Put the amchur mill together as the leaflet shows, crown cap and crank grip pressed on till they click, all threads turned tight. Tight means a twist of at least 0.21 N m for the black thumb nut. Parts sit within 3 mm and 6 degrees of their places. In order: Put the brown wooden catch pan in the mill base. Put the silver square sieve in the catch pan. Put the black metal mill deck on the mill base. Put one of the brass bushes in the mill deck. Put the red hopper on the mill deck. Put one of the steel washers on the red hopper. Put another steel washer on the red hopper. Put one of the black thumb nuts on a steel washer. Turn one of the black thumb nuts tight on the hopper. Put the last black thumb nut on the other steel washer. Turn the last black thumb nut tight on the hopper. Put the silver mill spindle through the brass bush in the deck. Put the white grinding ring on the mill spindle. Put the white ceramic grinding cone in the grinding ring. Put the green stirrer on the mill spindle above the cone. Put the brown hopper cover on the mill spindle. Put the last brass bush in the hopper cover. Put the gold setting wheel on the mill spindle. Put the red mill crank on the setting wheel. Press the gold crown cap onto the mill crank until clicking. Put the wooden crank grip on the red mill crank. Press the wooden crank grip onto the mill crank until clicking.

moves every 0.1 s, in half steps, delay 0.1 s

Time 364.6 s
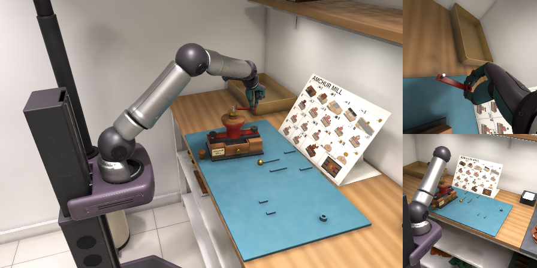C530 R550652567508600495544501590013t514532624i524557626m506562624r490542556l478542551e485565479

R472450448502596500500
R472450450502596500500e382460564
R472450452502598500500e398474556
R470452452500598500500
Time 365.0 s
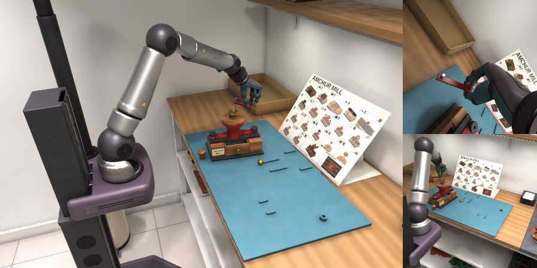C530 R545644559504600493583500556013t514532624i524557626m506562624r490542556l478542551e464554489

R470454452500598498500
R468456452500596498500
R468456452500596498500
R468456452500596500500t503515496i498492497r500501499
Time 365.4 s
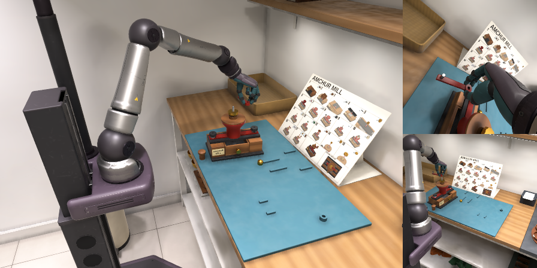C530 R541637551501600493600500507013t514532624i524557626m506562624r490542556l478542551e451552496

R466456452498598500500
R466456452498598502500
R464454450498598500500
R462452448500596500500
